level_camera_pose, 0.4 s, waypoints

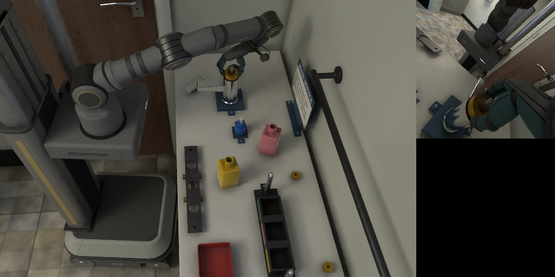R 79 867 932, 0 100 0, -100 0 6, 41, tips 13 12 105, 17 67 106, 3 65 106. Base. Camera 1007, 0 80 60, 100 0 0
R520717483500600500400500506041t500500500i500500500m500500500 B500500500

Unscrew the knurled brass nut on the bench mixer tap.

R520717483500600500411500546047t500496500i500503500m500503500
